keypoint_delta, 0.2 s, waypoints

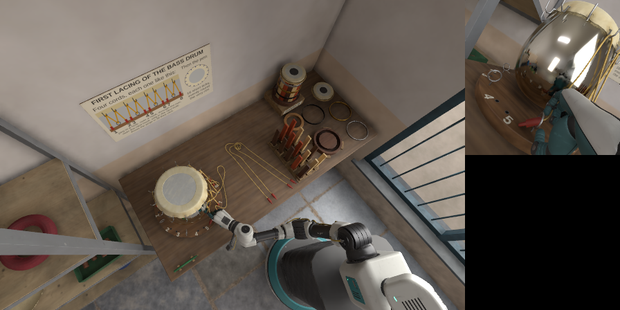R -68 1363 186, -49 83 25, -67 -55 50, 15, tips 17 26 106, 17 68 108, 7 44 75, -10 40 64, -22 40 58. Base. Camera 1405, 3 92 38, 100 -3 0

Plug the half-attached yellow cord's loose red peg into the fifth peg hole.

R500500500498497502504502498t500501500i500498501m500500500r500500501l500500501 B500500500
